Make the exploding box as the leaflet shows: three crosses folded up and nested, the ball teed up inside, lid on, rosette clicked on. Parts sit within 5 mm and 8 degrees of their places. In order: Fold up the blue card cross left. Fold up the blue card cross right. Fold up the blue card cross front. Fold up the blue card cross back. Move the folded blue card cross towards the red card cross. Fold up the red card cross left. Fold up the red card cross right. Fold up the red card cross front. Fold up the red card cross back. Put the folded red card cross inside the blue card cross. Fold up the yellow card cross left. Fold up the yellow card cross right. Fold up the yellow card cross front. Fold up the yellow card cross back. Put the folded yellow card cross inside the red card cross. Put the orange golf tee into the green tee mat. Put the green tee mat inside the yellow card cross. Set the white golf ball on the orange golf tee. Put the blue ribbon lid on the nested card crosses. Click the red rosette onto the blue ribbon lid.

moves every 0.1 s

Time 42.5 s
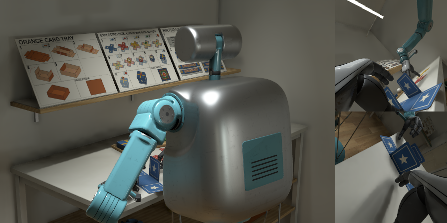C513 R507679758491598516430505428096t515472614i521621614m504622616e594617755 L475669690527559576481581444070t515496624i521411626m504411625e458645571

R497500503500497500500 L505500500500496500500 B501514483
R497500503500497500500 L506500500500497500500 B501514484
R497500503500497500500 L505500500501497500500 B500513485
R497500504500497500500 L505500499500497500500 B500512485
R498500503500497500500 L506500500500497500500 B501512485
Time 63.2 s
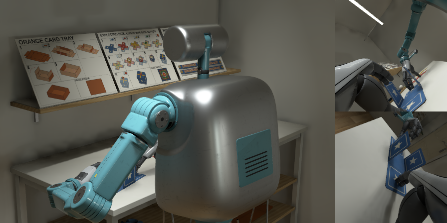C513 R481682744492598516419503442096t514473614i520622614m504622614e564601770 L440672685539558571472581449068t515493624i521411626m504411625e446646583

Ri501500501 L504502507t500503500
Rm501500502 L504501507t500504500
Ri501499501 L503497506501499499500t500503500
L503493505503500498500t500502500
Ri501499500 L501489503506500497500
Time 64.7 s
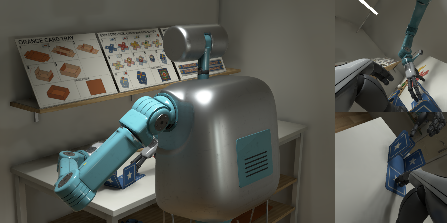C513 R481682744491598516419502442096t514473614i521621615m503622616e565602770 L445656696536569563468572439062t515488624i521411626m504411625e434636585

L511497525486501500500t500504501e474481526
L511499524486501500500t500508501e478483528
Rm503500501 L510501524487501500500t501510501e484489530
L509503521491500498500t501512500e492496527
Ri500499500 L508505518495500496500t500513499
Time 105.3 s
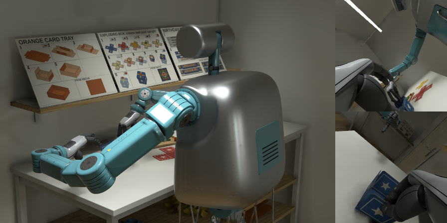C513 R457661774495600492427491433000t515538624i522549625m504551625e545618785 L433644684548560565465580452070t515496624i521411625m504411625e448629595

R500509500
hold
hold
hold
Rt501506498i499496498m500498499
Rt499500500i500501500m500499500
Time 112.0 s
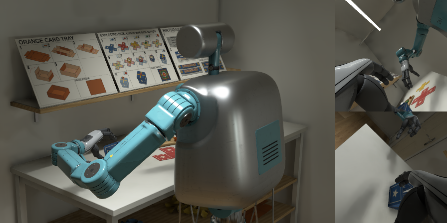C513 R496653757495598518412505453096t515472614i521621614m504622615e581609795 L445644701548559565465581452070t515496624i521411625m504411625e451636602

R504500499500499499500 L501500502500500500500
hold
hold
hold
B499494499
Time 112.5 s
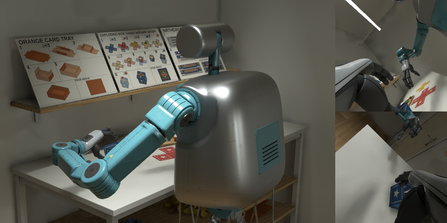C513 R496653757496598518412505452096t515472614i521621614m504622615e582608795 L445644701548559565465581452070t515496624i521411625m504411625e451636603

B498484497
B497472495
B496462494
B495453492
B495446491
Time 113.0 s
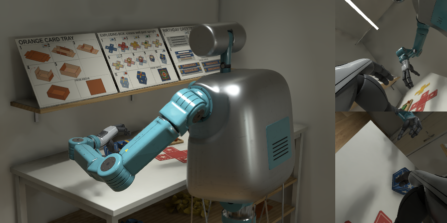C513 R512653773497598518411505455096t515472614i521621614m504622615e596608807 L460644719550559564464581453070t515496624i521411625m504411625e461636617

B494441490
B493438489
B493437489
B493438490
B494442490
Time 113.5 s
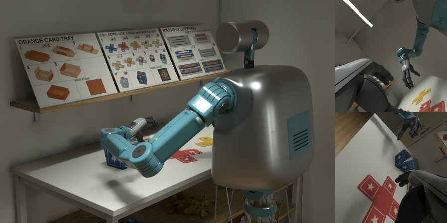C513 R541653801497598518409505458096t515472614i521621614m504622615e625608831 L486644749552559561462581455070t515496624i521411625m504411625e483636647

B495447491
B495454492
B496463494
B497473495
B498483497
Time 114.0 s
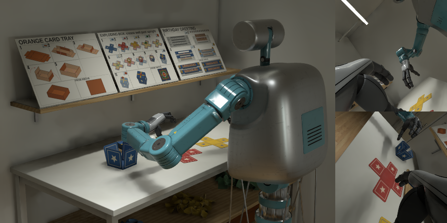C513 R559653817498598518408505461096t515472614i521621614m504622615e646608847 L503644766554559560461581456070t515496624i521411625m504411625e499636667

hold
hold
hold
hold
hold
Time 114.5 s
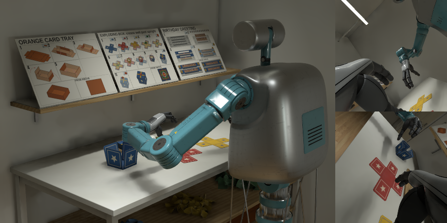C513 R559653818498598518408505461096t515472614i521621614m504622615e648608848 L503644766554559560461581456070t515496624i521411625m504411625e500636668

hold
hold
R490502497499503500500t500504502i500498502m500498502 L496500496
R479505493498507500500t500509505i500492506m500492506 L493500492
R468508488497510501500t500509505i500498501m500499500 L488500487
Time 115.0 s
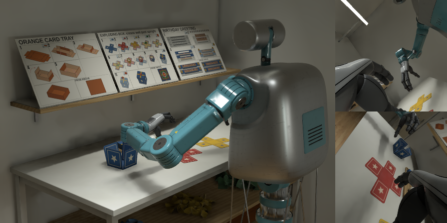C513 R555654816499599517406505465096t515475616i521619616m504619618e643611848 L502644765554559560461581456070t515496624i521411625m504411625e500636667

R460509486497513501500t500514505i500491503m500496501 L486500484
R455510485496515501500t500498499i500495503m500496503 L483500481
R453511484496516501500t500497499i500499502m500497503 L481501479
R453511483496516501500t500496499i500500501m500497503 L480500478
R454511484496516502500t500501501i500499501m500498502 L481500479e497492492
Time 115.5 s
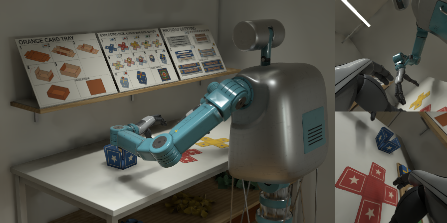C513 R529660807501600508400502495096t515480619i521613620m504614621e617621842 L491644753554559560461581456070t515496624i521411625m504411625e499633663

R456515485496516502500t500506502i500494502m500497501 L483500481e497492494
R461520487496516502500t500522505i500484505m500491502 L485500483e498494496
R471525490496515502500t500500501i500501500m500499500 L487500486500500500500
R483528494497513501500i500505499m500502500 L489500488
R492526498498510501500 L491500490e501502501
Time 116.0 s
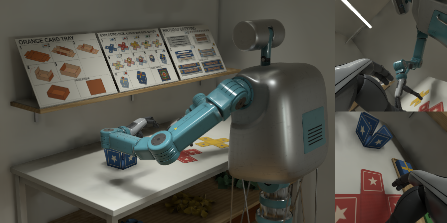C513 R513672802501600501402501521096t515484621i521610622m504611622e602630830 L484644745553559561461581456070t515496624i521411625m504411625e498630661

R498521500498507501500t500496498i500502499 L493500492e502504502
R500512500 L496500496
hold
L500500500
hold
R500501500
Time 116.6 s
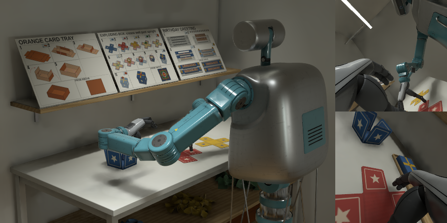C513 R513676802500600500403500526096t515482620i521611621m504612622e602633828 L482644744554559560461581456070t515496624i521411625m504411625e498631662

R501508500
R501514499
R501514499e502503499
R501510499
R504505496501497501500
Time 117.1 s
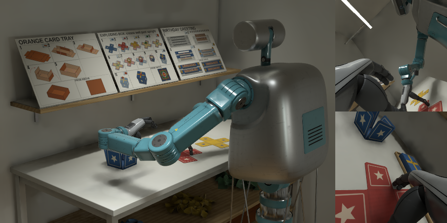C513 R513681801499600500403499525096t515482620i521611621m504612622e603634827 L483644744554559560461581456070t515496624i521411625m504411625e498631662

R510505492500493500500
R515504487499488499500
R519503484499486498500m501497501
R519503483500486498500m501496501
R517503484500486498500m501495502
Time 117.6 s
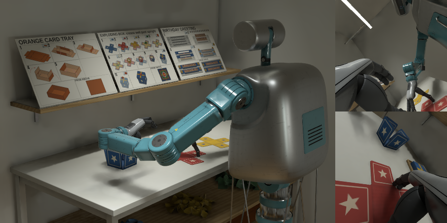C513 R520681795499600501400499506096t515482620i521611621m504614621e609635830 L482644744554559560461581456070t515496624i521411625m504411625e498631662

R514502487499489499500
R511501491499492499500
R507495495m501496501
R503489498500498498500
R500490500m500499500
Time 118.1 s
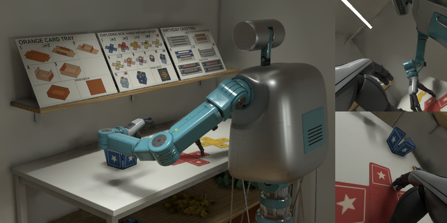C513 R525679791500600500400500493096t515482620i521611621m505610623e611633832 L482644744554559560461581456070t515496624i521411625m504411625e498631662

Rm500502499
hold
hold
R507498504501499500500t500495497i500506496m500506496 L505503508
R516496509502497500500t500490494i500510493m500510493e513492511 L511506518500501500500
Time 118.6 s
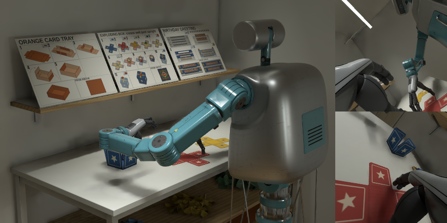C513 R527678792500600501400500492096t515480619i521614619m504615620e611632833 L484645746554559560461581456070t515496624i521411625m504411625e498632662

R525493514503496500500t502491495 L517509529500503500500
R531492518504495499500t499495497 L521510537501504500500
R535495521506493499500t500498498 L523513540501504500500
R537498521506493499500t499499499 L523517539500504500500
R536502520505494499500 L520525532500503500500e504510527
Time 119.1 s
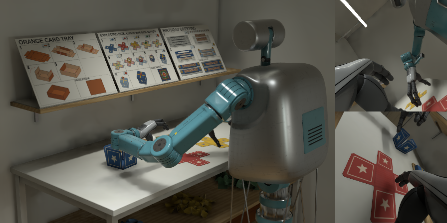C513 R545675802500599511402502481096t515472614i521621614m504622615e627626841 L496652765558558556458581459070t515496624i521410625m504411625e500639676

R532506518505494499500 L515533522500503500500
R526507515504495499500 L509533512500503500500
R521506512503496499500 L506529506500503500500
R516505509503497499500 L504523503
R512504506502498499500 L503516502
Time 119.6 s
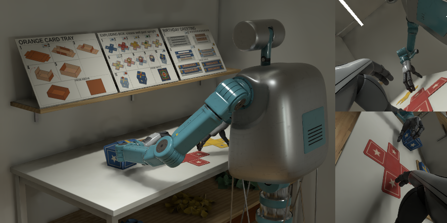C513 R557678809500598517404505474096t515472614i521621614m504622615e642621844 L500667770561558554457581462070t515496624i521410625m504411625e503642687

R506502503 L501509501
hold
hold
hold
hold
R500507501 L503505503500501501500
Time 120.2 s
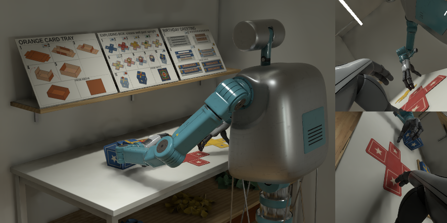C513 R558678810500598517404505473096t515472614i521621614m504622615e643621844 L500669771561558554456581461070t515496624i521410625m504411625e503643688

R500514501501499500500 L506510506
R500514500 L506510506499501500500
R500510500 L505507504
R501508500m500500501 L505504504
L505503505500500500500t500501500
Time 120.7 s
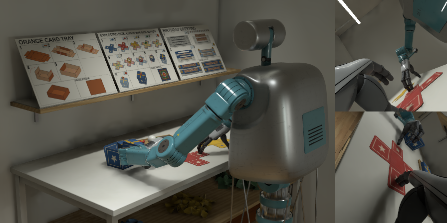C513 R557683810497598518404503472096t515472614i520622614m503622614e644623843 L504672773561559553455581461068t515494624i521410625m504411625e504644691

Ri501499501 L505502505
L505501505t500503500
Rm501500502 L505498504501500499500
Ri502499501 L504494504502500498500t500501500
L502490502504500495500t500499500
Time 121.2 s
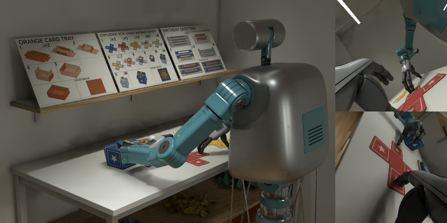C513 R557682810497598518404502472096t515472614i521621614m504622615e645623843 L505670775561558553456581462076t515501624i521410625m504411625e505644691

L501486501506500493500
Rm501500501 L502486502505500494500t500494501
L504486504503501496500t500493501e499499498
L507486506501501500500t500491501
L509487509498500503500t500489501
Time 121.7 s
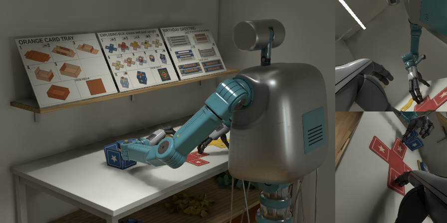C513 R557682810497598518404502472096t515472614i521621615m504622615e645623843 L506663775564553555460585465076t515502624i521410625m504411625e504644689

L513488511495500506500t500489500
Rm502501501 L516489514492500508500t500489500
Ri502500500 L517492517489501508500
L518494519487501507500
L518496519487500506500t500500501
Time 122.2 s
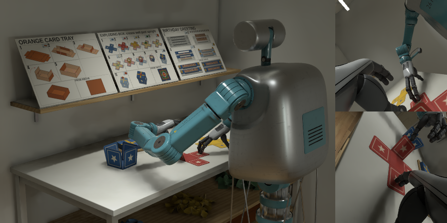C513 R557682810497598518404502473096t515472614i522621614m504622615e645623843 L513657782554573542446568450061t516486624i521410625m504411625e500640688

L518498518487500505500t499504501
Ri501499500 L517500518488501505500t499507501
L517501517489501504500t499510500
L515503516491501501500t499511500
L512505513493501498500t500512500e500496516
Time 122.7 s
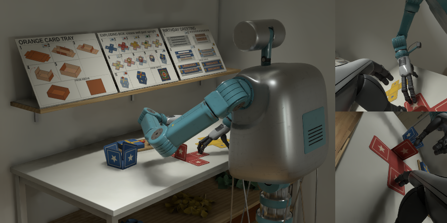C513 R557682810497598518404502473096t515472614i522621614m504622615e645623843 L522656791549583525441553439064t515489625i521410625m504411625e498636697

Rm501500501 L508506511497500495500t500512499
Ri500499501 L506507509501498491500t500512499
L506508507505497489500t500513499
L506509506509497488500t500514499
L504513504511496488500t500514499
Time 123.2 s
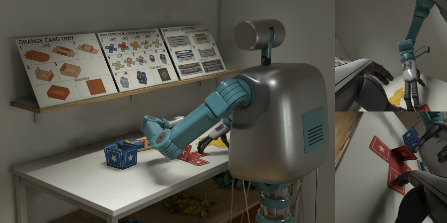C513 R557682810497598518404502473096t515472614i522621614m504622615e645623843 L526658795562571533454567442066t515492625i521410625m504411625e502640700

L503517503510496488500t500514498
Ri500499501 L502521502508497490500t500516498
L502519503507498492500t500501500
L503519503t500493501
R501505500m501499502 L503517503t500490501
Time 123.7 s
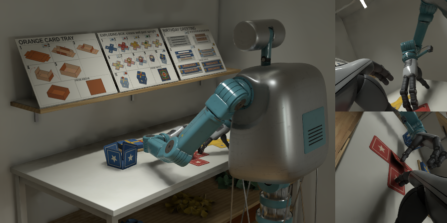C513 R557682810497598518404502472096t515472614i522622614m504623615e645623843 L528667797569558543466579449074t515500624i521410625m504411625e511647703

R501498500i499498501 L501511502500500500500t500494500
R501492500i499498500m501498501e493493504 Lt500498500
R500492501 Lt499501500
Ri500501499m500500499
Rm499501499 Lt498503500
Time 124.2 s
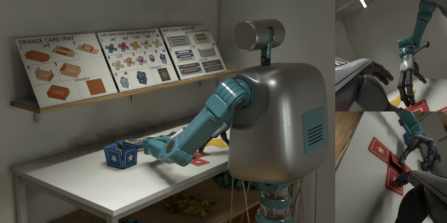C513 R558680810500598518404505473096t515472614i521621614m505621616e643621844 L528669797569558543466579449068t516493624i521410625m504411625e512648704

hold
Lt498504500
hold
Lt498505500
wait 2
Lt498506499
R499500500499500501500t500503501i500499501m500497502 L499501499t498509499i500497500m500497500
R498496500497498504500t500507505i500493506m500491506 L495494496501500500500t498516498i500492500m500491500
R496493500494496507500t500512507i500489508m500488508 L490487491502501502500t498523496i500488500m500486500
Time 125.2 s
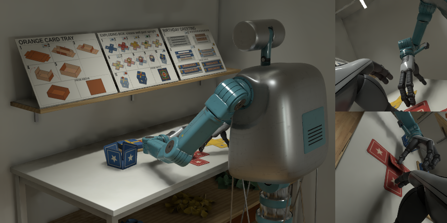C513 R557679810496599515404501470096t515476617i521618617m504616620e644620844 L527667796569558544465579450085t514504624i521405626m504405625e512648703

R495492499492494509500t500511506i500487508m500488507 L488485487502502507500t500521495i500485497m500484499e485492485
R496493500492494510500t500507504i500486506m500488504 L489487486501502513500t501514495i500484494m500483496e483490481
R496493500493495510500t500504502i500486504m500488502 L489492485500501517500t501510494i500483490m500483492e484490480
R496493500492495510500t500503502i500489502m500489501 L489495485499501518500t504509494i500486492m500486492e486489480
R496493500492494510500t500508502i500492500m500488500 L489497484498501518500t500506495i500492494m500492494e486488481
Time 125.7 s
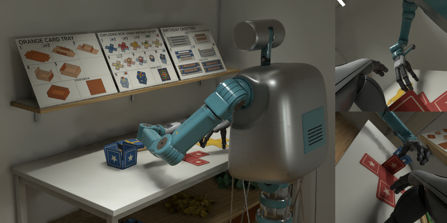C513 R554675809477597500410478462096t515487623i521597626m504598625e651616845 L520662788552574542444567451096t517526615i521381616m504380617e503643694

R496494501492494509500t500512502m500495500 L488497484497500517500e486487482
R496494500492494509500t500513502i501495500m500495500 L486496485497500513500i500499499e488487484
R496495501492494509500t500512501i501495500m500496500 L483496486496499508500
R497497502494495508500i500496500 L482496486496499506500
R497498503496497507500t500499499m500499500 L482495485496499506500
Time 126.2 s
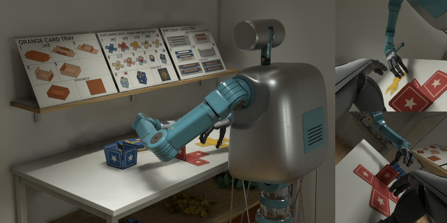C513 R551672809462591485419459457071t515504625i521590625m504590625e651609847 L511661780535586538433551447096t514527614i521379614m504378615e497636685

R497498501496497506500t501505501i500493501m500496500 L482495484496500506500
R498498500495496506500t500499499i500500501m500500501 L478496482495499508500
R497497500493495508500t500503500i500497500m500498500 L472496478493498511500
R496496501492494509500t500513499i500491499m500495499 L473502477491499514500
R496497502492494510500t501526498i499484498m500491498 L480513482491499514500
